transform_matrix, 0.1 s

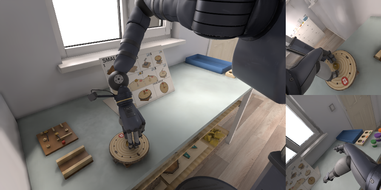R 435 -223 261, 36 88 -30, 92 -39 -3, 96, tips 15 -12 123, 21 106 124, 4 106 125, -13 107 122, -28 104 102. L 123 434 60, 0 1 -100, 94 35 0, 34, tips 15 -23 124, 24 -71 125, 6 -71 125, -10 -41 63, -22 -40 57. Base. Camera -274 444 497, 84 -13 -52, -15 -99 0
right matrix: 0.145 0.921 0.363 0.435 0.265 -0.389 0.882 -0.223 0.953 -0.032 -0.300 0.261; gripper: 0.096; thumb: 0.015 -0.012 0.123; index: 0.021 0.106 0.124; middle: 0.004 0.106 0.125; ring: -0.013 0.107 0.122; little: -0.028 0.104 0.102
left matrix: -0.350 0.937 -0.005 0.123 0.937 0.350 0.006 0.434 0.008 -0.002 -1.000 0.060; gripper: 0.034; thumb: 0.015 -0.023 0.124; index: 0.024 -0.071 0.125; middle: 0.006 -0.071 0.125; ring: -0.010 -0.041 0.063; little: -0.022 -0.040 0.057
base: 0.000 0.000 0.000

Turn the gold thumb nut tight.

right matrix: 0.145 0.921 0.363 0.435 0.265 -0.389 0.882 -0.223 0.953 -0.032 -0.301 0.261
left matrix: -0.608 0.794 -0.007 0.124 0.794 0.608 0.004 0.434 0.008 -0.003 -1.000 0.059; gripper: 0.033; thumb: 0.014 -0.022 0.124; ring: -0.010 -0.041 0.065; little: -0.022 -0.040 0.059
